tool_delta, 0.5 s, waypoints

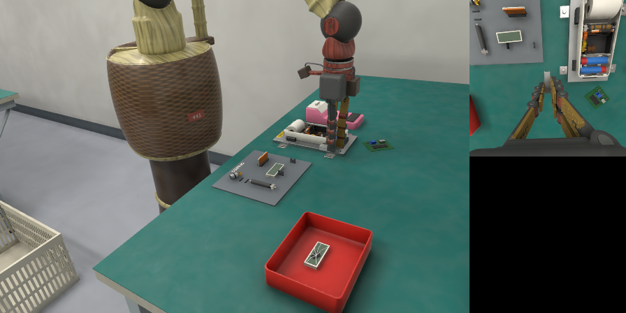R 205 412 787, -1 100 1, 55 -1 83, 12. Base. Camera 482, -4 48 88, 100 9 0

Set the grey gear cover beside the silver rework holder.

R499500545501499500496 B500500500
